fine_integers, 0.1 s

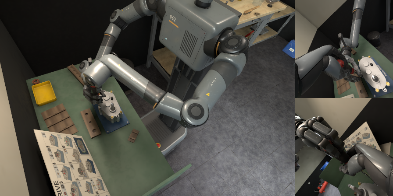R 504 -89 1084, -31 95 -1, 95 31 0, 4, tips 17 36 124, 24 57 125, 6 57 125, -14 57 121. L 514 -113 1137, 0 1 -100, 6 100 1, 24, tips 20 -28 123, 26 -69 124, 6 -68 124, -13 -41 57. Base. Camera 698 392 1807, -42 -39 -82, -77 63 10
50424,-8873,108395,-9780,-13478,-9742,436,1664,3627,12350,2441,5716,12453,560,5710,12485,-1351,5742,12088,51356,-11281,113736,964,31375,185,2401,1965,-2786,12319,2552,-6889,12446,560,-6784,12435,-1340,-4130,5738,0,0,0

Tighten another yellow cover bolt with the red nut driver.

50447,-8896,108397,-9779,-13476,-9738,405,1676,3701,12343,2432,5713,12428,560,5740,12465,-1393,5766,12091,51337,-11391,113803,7052,30636,-16,2493,1826,-2628,12319,2554,-7007,12396,560,-6829,12327,-1335,-4090,5902,-5,-3,-4
